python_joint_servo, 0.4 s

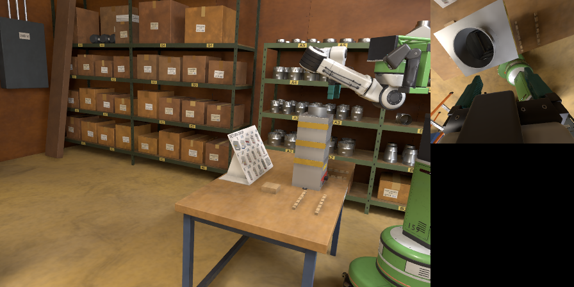R joints 19 112 72 118 -117 -95 -87, 366 -324 497, 0 0 -100, -82 -58 0, 94. Torso joints 466. Base. Camera 1491 1119 604, -30 -93 -22, -95 30 4
arm.servo_j([0.333, 1.946, 1.249, 2.054, -2.049, -1.658, -1.512])
arm.gripper.move(0.094)
torso.move(0.466)
base.move(0.000, 0.000, 0.000)

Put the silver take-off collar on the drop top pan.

finish()
